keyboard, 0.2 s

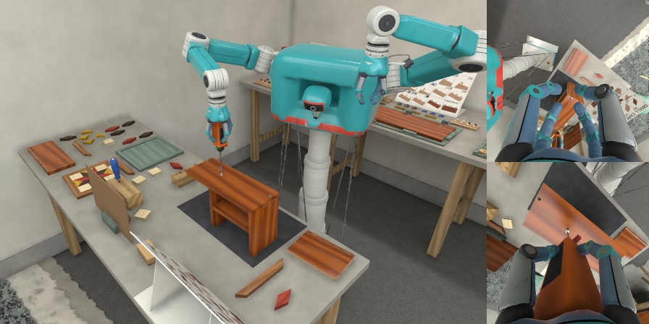R -96 579 1112, 0 100 1, 60 1 -80, 35, tips 0 -25 122, 26 0 122, 0 23 122, -22 0 122. L 357 379 959, -1 100 -1, 56 0 -83, 29, tips 0 21 123, 22 0 123, 0 -21 123, -22 0 123. Base. Camera 967, -1 52 85, 100 2 0

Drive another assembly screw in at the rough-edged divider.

R> f1 x15 L> x1
